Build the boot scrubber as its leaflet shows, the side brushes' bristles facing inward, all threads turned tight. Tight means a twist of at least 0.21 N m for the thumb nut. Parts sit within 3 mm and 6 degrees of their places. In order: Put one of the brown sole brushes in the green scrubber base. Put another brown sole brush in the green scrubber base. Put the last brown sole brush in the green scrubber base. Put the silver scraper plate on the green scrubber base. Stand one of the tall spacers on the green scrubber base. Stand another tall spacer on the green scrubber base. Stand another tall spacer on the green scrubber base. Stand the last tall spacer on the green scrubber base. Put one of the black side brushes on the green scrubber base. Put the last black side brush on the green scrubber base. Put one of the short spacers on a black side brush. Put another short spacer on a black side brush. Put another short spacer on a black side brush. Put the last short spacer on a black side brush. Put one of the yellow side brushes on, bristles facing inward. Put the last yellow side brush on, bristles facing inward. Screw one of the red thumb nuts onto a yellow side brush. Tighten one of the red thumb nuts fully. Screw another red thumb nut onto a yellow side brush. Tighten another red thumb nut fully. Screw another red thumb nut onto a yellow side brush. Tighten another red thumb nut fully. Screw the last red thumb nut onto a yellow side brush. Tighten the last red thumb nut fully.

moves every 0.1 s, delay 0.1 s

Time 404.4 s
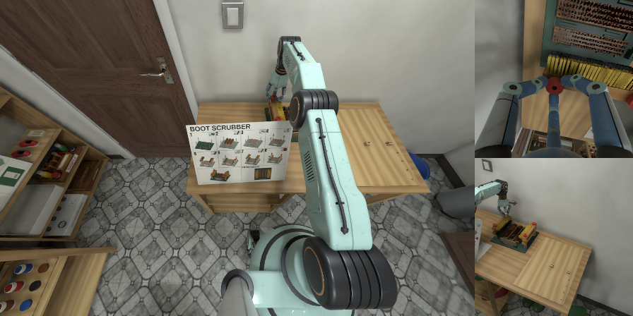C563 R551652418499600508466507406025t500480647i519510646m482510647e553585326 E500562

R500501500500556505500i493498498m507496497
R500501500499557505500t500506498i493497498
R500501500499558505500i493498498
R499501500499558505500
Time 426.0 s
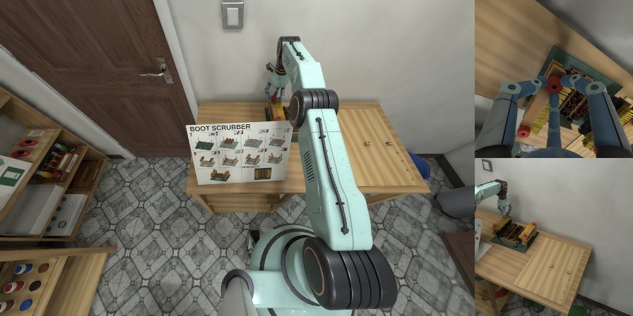C563 R551652417500600508600501491025t500480646i518510646m483511645e553584326 E500562

R500501500500512501500
Ri492498497m504495499
hold
Rt500505499i494498498m503496499
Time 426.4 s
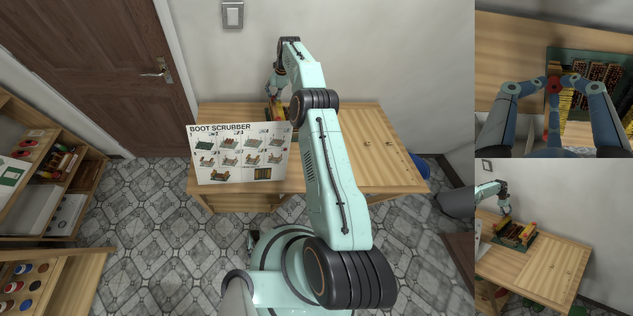C563 R551652417500600508592503462025t500480646i519510646m483511645e553583326 E500562

Rt500502499i498499499m501499499
Rt500499500i501500500m500501500
Rt500497500i503501500m498502500
Rt500495500i504502500m496503500
hold
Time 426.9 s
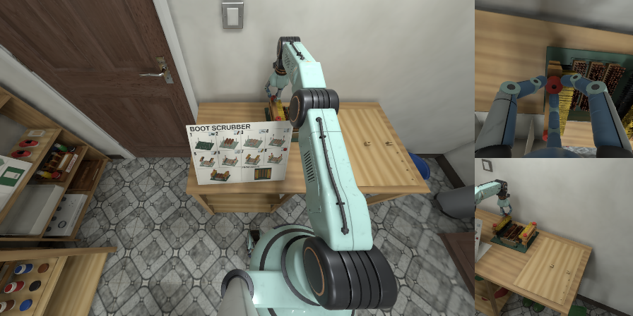C563 R551653417500600508593503462028t500478647i520511647m482511646e553583326 E500562

Rm498501500
Rt500499500i501501500m499500501
R500499501500496500500t500499500m499500501
R500500500500475498500i500501500m499500501
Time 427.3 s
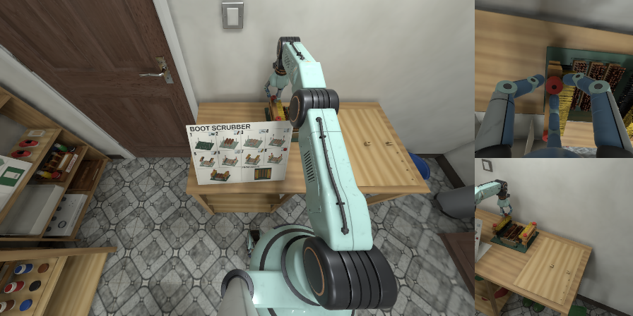C563 R551653417500600508593503462036t500474647i523512647m478513646e553583326 E500562

R500501500500453496500m499500500
R500500500501443495500
R500500500500442495500
R500499500500442495500
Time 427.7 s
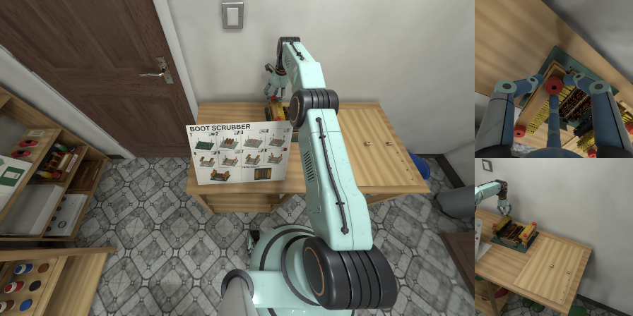C563 R551653417500600508598498521037t500473647i523513647m477513647e553583326 E500562

R500500500500441495500
R500500500500441495500
R500500500500441495500
R500500500500442495500
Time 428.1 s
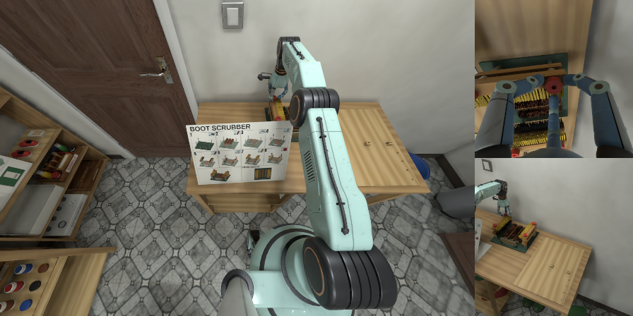C563 R551653417500600508544493589037t500473647i523513647m477513646e553583326 E500562

R500500500500442495500
R500500500500441495500
R500500500500441495500
R500500500500441495500
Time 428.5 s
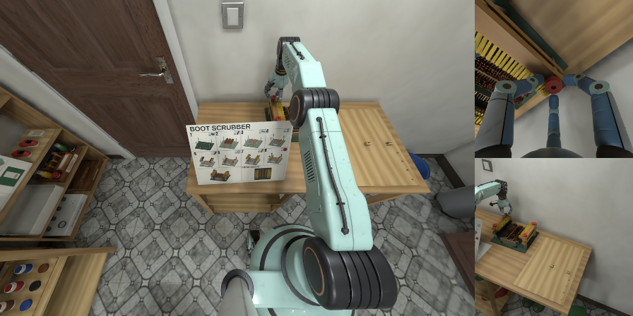C563 R551653417500600508458493591037t500473647i523513647m477513646e553583326 E500562

R500500500500441495500
R500500500500441495500
R500500500500442495500
R500500500500442495500
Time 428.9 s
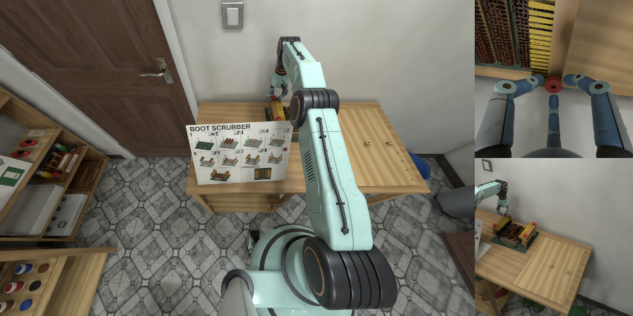C563 R551653417500600508403498524037t500473647i523513647m477513646e553584326 E500562

R500500499500442495500
R500501500501441495500
R500500500501440495500
R500499500500441495500
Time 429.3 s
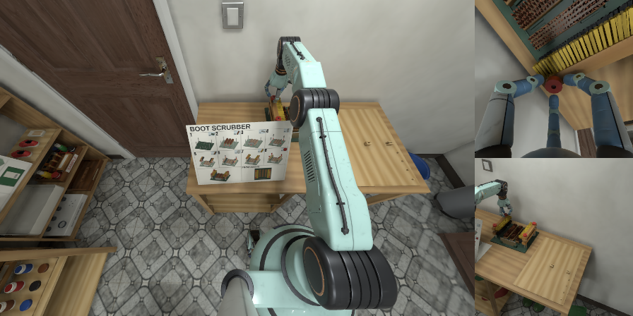C563 R551653417499600508421504439037t500473647i523513647m477513646e553583326 E500562

R500500500500445495500t500506500i496498500m504498500
R500501500500467497500
R500500500500488499500t500506500i496498500m504498500
Rt500506500i496497500m504498500
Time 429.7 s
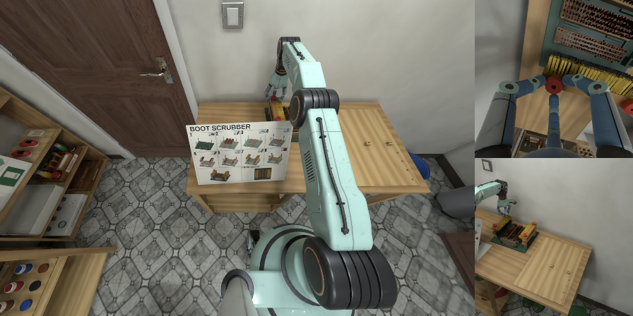C563 R551653417500600508482507402031t500477647i521512647m479512646e553583326 E500562

Rt500501499i496497500m504498500
Rt500500499i499500500m502499500
Rt500506498i495497498m504498498
Rt500509497i493496496m506496497
R500500500500504500500m506496497
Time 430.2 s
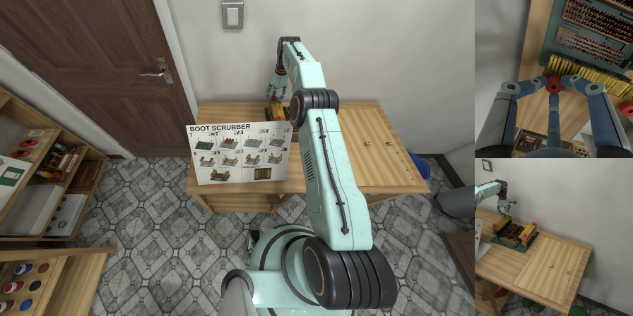C563 R551653417499600508484507402026t500479647i519511647m482510647e553584326 E500562

R500500500500525502500
R500500500500547504500i493496497
R500500500500556505500
R500500500500558505500
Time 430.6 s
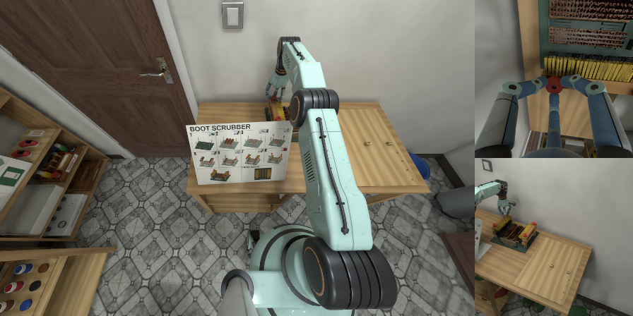C563 R551653417500600508449507414025t500480647i518510646m483511646e553584326 E500562

R500500500500558505500
R500500500500559505500
R499500500500559505500
R499500500500559506500
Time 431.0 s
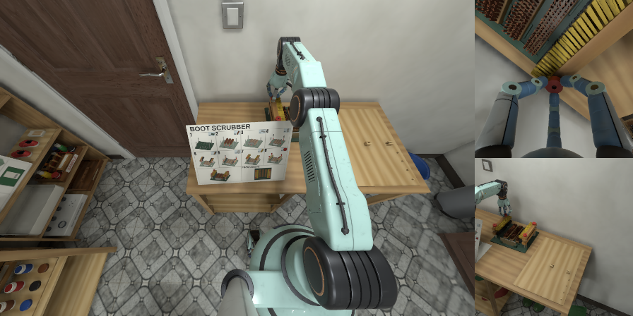C563 R551653417500600508401501485025t500480647i518510646m483511647e553583326 E500562

R499500500500559506500
R499500500500559505500
R499500500500558505500
R499500500500559506500i492497497m506495497
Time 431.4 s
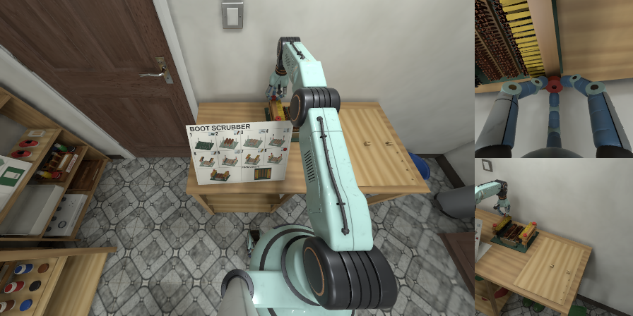C563 R551653417500600508427494568025t500480647i518510647m483511647e552582326 E500562

R499501500500559506500
R499501501500559506500
R499500501500558505500
R500501501500559505500
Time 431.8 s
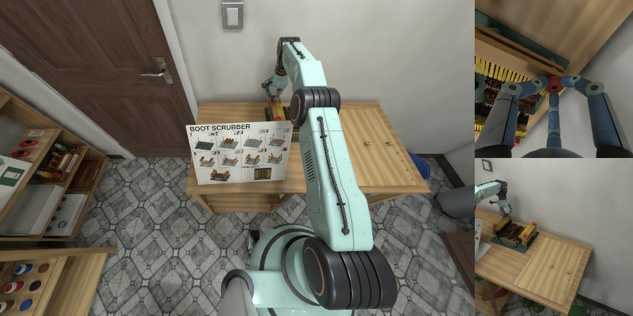C563 R551653417500600508508492599025t500481647i518511647m482511647e553582326 E500562

R500501501500559505500
R500501501500559505500
R500501501500559505500
R500501500500559505500
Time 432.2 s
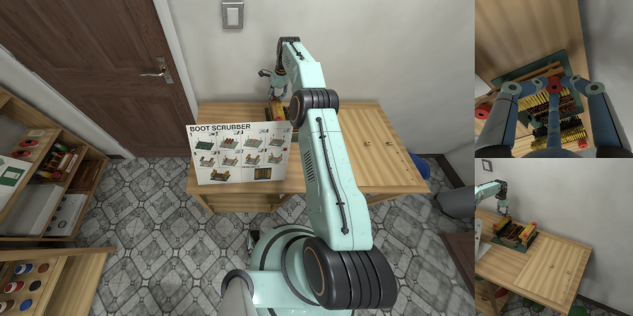C563 R551653417500600508583496556025t500481647i518511647m482510646e552584326 E500562

R500501500500559505500
R500501501500554505500
R500501501500533503500
R500500500500512501500
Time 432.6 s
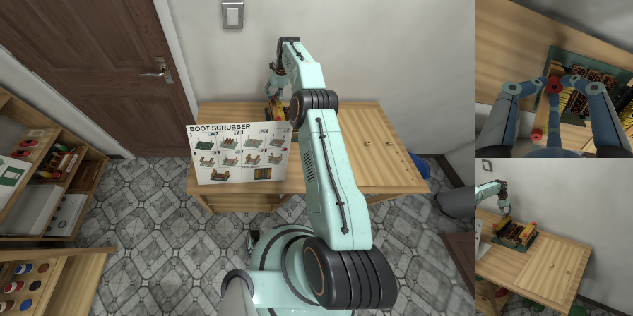C563 R551653417500600507596502473024t500480647i518511647m483511646e553584326 E500562

hold
Rt500505499i493496497m504496498
Rt500504499i495497498m503497499
Rt500501499i498499499m501499499
Rt500499499i501501500m499501500
Rt500497500i503502500m497502500
Rt500495500i504503500m496502500
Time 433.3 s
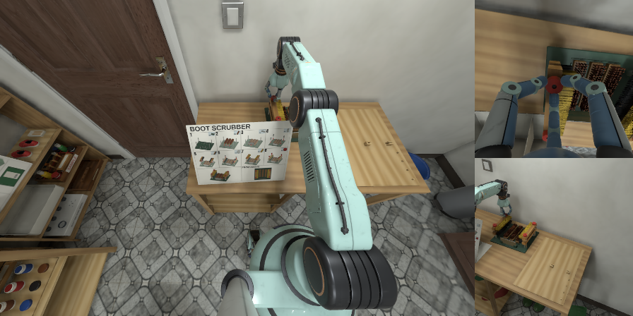C563 R551653417500600507593503463027t500479647i519511647m482511646e553584326 E500562

Rt500494500i504503500m495503500
Rt500496500i502501500m497501501
hold
R500500500500497500500
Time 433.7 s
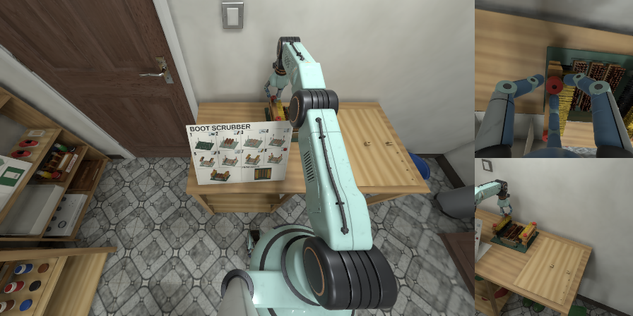C563 R551653417500600507593503463037t500473647i523514647m478513646e553584326 E500562

R500500500501477498500
R501500500501456496500
R500500500500448495500
R500500500500446495500
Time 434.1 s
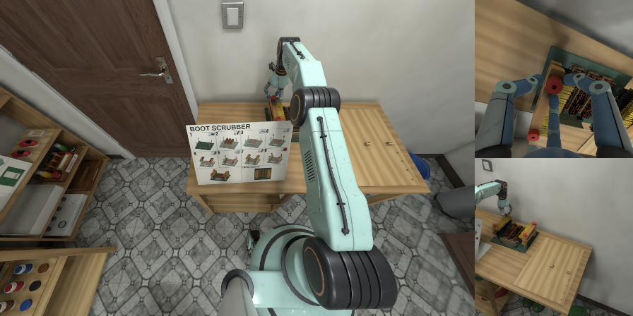C563 R551653417500600508600501496038t500473647i523513647m477513647e553582326 E500562

R500500501500445496500
R500500500500447496500
R500501500500446495500
R500499500500445495500
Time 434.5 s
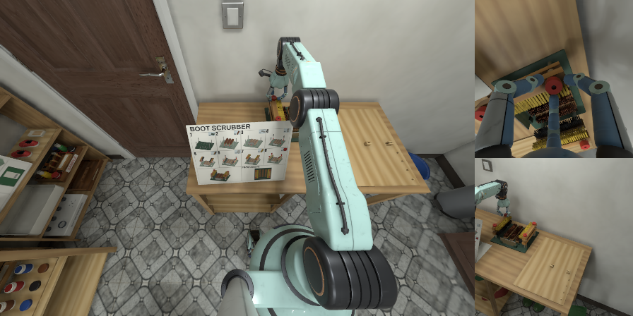C563 R551653417500600508571495570038t500473647i523513647m477513647e553583326 E500562

R500500500500445495500
R500500500500446496500
R500500500500445496500
R500500500500446495500
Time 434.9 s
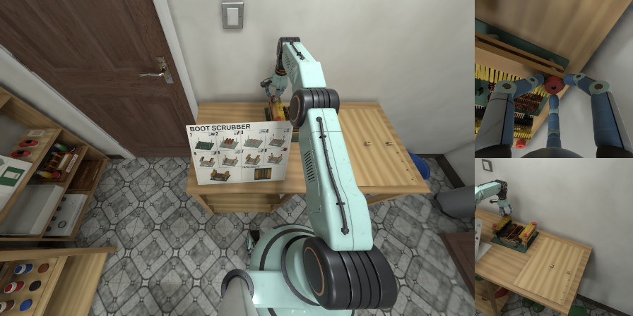C563 R551653417500600508495492600038t500473647i523513647m477513647e553583326 E500562

R500500500501447495500
R500500500500446495500
R500500500500446495500
R500501500500445496500
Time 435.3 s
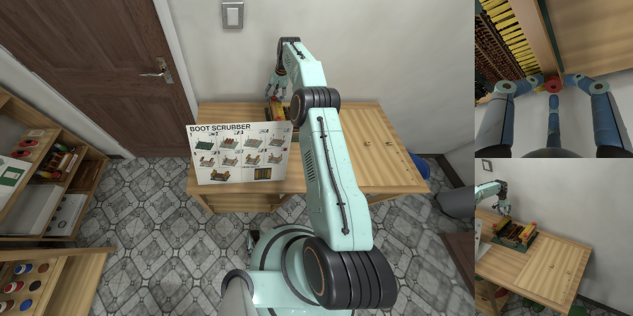C563 R551653418500600508423495564038t500473647i523513647m477513647e553583326 E500562

R500499500500445496500
R500500500500450495500t500506500i495497500m505497500
R500501500500469497500
Rt500506500i495497500m505497500
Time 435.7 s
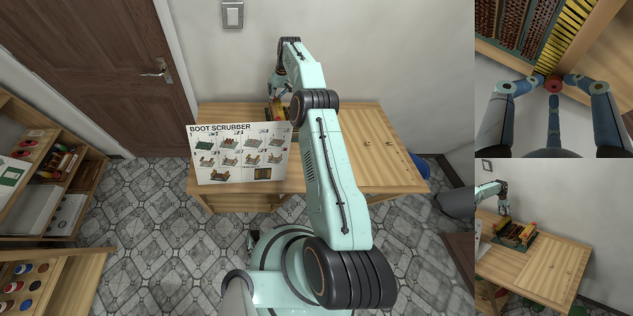C563 R551653418500600508401500488035t500474647i522513647m478513647e553584326 E500562

R500500499500499500500t500506499i495497499m506497499
Rt500501499i499499499m506497499
R500500500t500506498i493496497m507496497
Rt500511495i488493494m513493493
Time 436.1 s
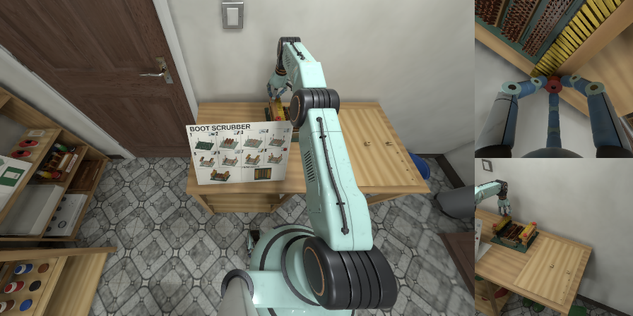C563 R551653417499600508402501479026t500479647i518511647m482510648e553583326 E500562

Rt500513494i485491492m515492491
R500500500500504500500t500510495i488493494m512493493
R500499500500522502500t500510496m512493494
R500499499500542504500
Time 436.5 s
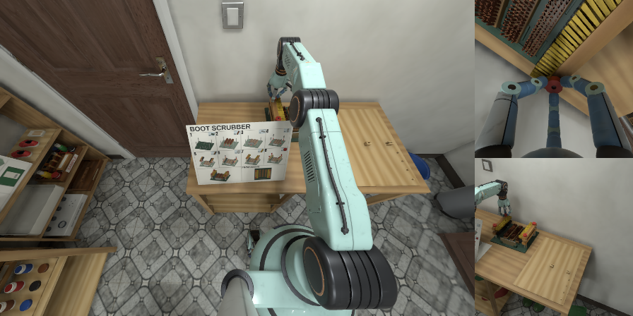C563 R551653417500600508402501482024t500480646i518510646m483510647e553584326 E500562

R500499499500552504500i487493494m512492494
R500499500500555504500t500512495i486492493m514491492
R499499500500554505500t500512495i484491492m516490491
R499499500500553505500t500513494i483491491m517489490
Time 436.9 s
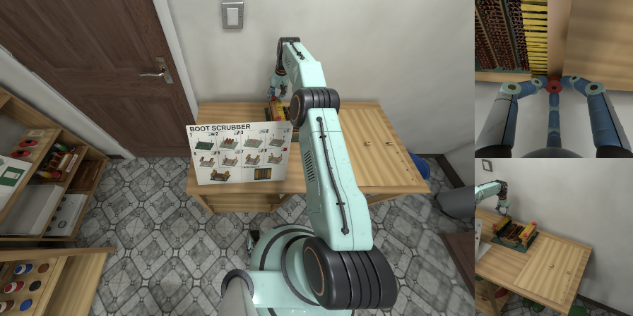C563 R551653417500600508414496552024t500480646i518510646m483510647e553583326 E500562

R500499500500554505500
R499499500500553505500
R499499500500554505500
R499499500500554505500
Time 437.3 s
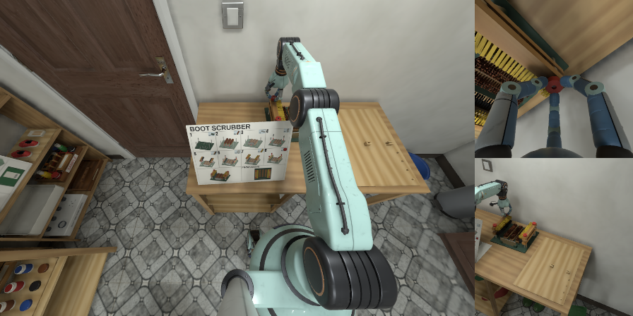C563 R551653417500600508479492597023t500481646i518510647m484511647e553583326 E500562

R499499500500553505500
R499499500500554505500t500512495i482492491m515487491
R499499501501554505500
R499499501501555504500
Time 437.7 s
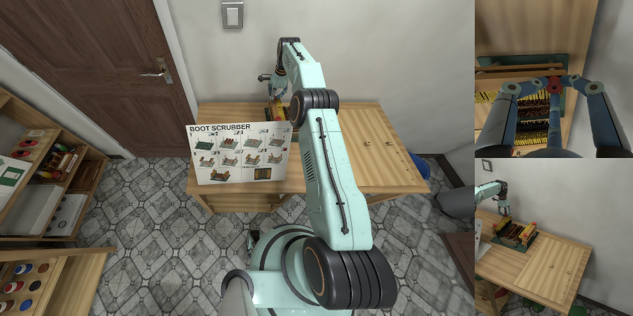C563 R551653417500600507557494582023t500481646i519509647m485511646e553584326 E500562

R499499501500554504500i480493490m513486491
R499499501500550505500
R500499501501531503500i478496490m511483492
R500499501501512501500
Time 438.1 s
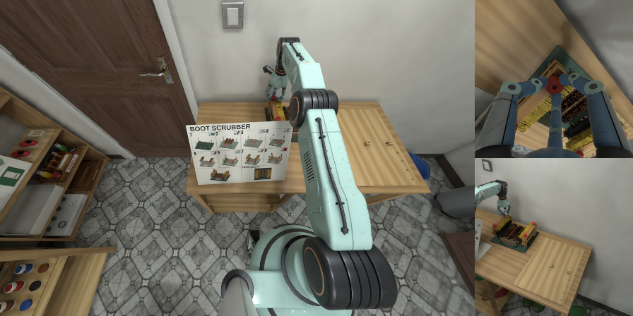C563 R551653417500600507599499517024t500480646i520507647m487513646e553584326 E500562

Ri477499490m509481492
hold
Rt500510496i484495493m509488494
Rt500503499i494500498m502495499
Rt500499500i501501500m499500500
Rt500497500i502502500m497501500
